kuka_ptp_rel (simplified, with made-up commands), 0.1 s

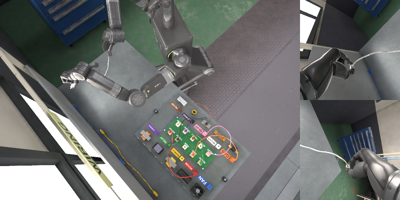R joints 147 9 -115 107 115 -107 115, 382 -98 220, -30 -30 -90, 71 -70 -1, 0, tips 15 36 124, 16 59 125, 7 45 63, -10 42 56, -22 41 51. L joints 95 21 -54 70 63 -78 -27, 688 110 221, 37 22 -90, -50 87 0, 1, tips 15 -36 124, 17 -58 125, 7 -45 63, -10 -43 56, -22 -42 51. Torso joints 194. Base. Camera 402 676 1169, -10 -32 -94, -94 34 -1

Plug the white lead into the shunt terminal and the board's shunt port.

R: PTP_REL {A1 0.14, A2 1.40, A3 1.50, A4 1.93, A5 -3.03, A6 3.21, A7 -0.15}
R: GRIP(0.2)
L: PTP_REL {A1 -0.58, A2 2.13, A3 1.64, A4 1.22, A5 2.79, A6 -2.59, A7 1.37}
L: GRIP(0.0)
